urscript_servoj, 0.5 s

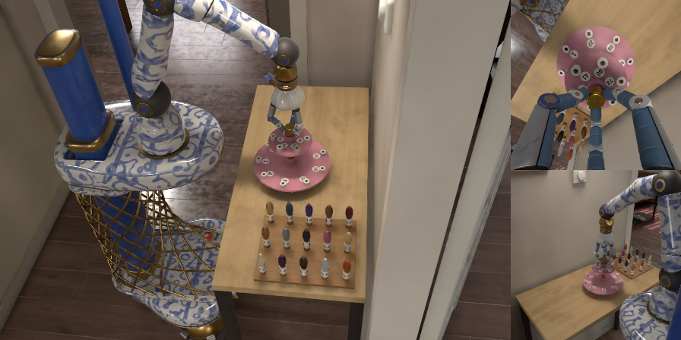R joints 5 12 6 115 -1 53 -11, 448 4 1008, 0 0 -100, 98 22 0, 24, tips 0 -20 146, 17 11 147, -17 10 146. Torso joints 540. Base. Camera 617 -1146 2070, -16 67 -73, 99 15 -9
servoj([0.0858, 0.2081, 0.1054, 1.9998, -0.0235, 0.9303, -0.1871])
rq_move(213)
set_thumb([0.000, -0.020, 0.146])
set_index([0.017, 0.011, 0.147])
set_middle([-0.017, 0.010, 0.146])
set_torso([0.540])
set_base([0.000, 0.000, 0.0000])

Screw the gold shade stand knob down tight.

servoj([-0.0405, 0.2077, -0.0299, 1.9981, 0.0078, 0.9343, 0.8486])
rq_move(239)
set_thumb([0.000, -0.003, 0.138])
set_index([-0.006, -0.003, 0.133])
set_middle([0.003, -0.002, 0.134])
set_base([0.000, 0.000, 0.0004])
